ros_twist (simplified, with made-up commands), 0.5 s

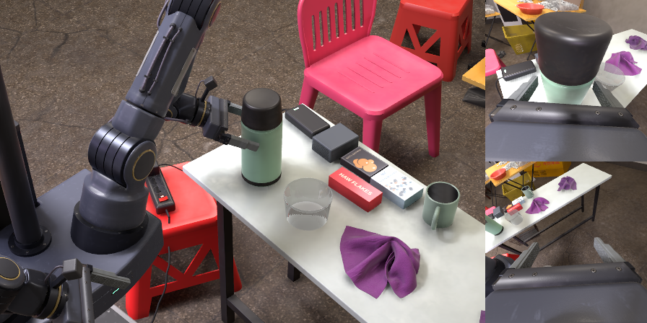R 396 -82 938, 41 69 -59, 80 -58 -13, 110. L 83 575 762, 66 64 -41, 70 -72 0, 110. Camera 1105 -561 1979, -52 56 -65, 74 67 -1

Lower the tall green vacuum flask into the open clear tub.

right_twist: {linear: {x: 0.000, y: 0.000, z: 0.000}, angular: {x: 0.00, y: 0.00, z: 0.00}}
right_gripper: {position: 0.110}
left_twist: {linear: {x: 0.035, y: 0.031, z: -0.021}, angular: {x: 0.00, y: 0.00, z: 0.00}}
left_gripper: {position: 0.070}
